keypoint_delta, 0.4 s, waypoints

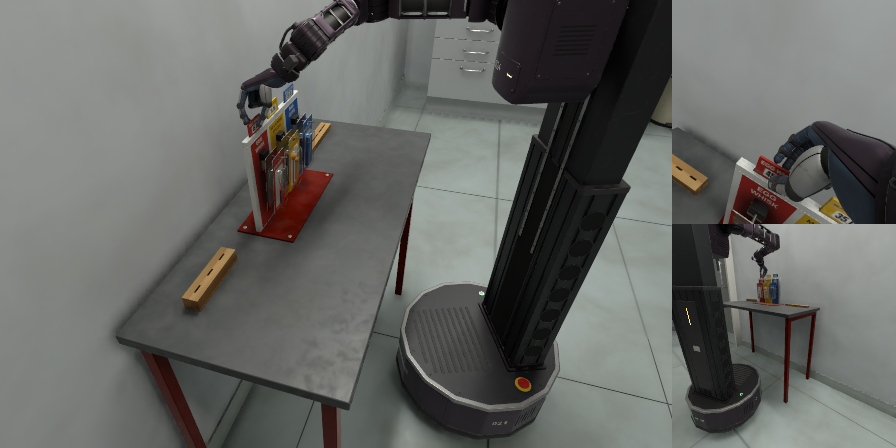R -184 405 869, -17 93 -32, -96 -9 26, 15, tips 12 25 105, 20 52 105, 3 53 105, -8 35 50, -19 34 46. Base. Camera 1459, -1 62 78, 100 1 0

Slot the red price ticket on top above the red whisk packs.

R501476500504501498495501501t501499500i500502500m501502500r500499505l501498503 B500500500
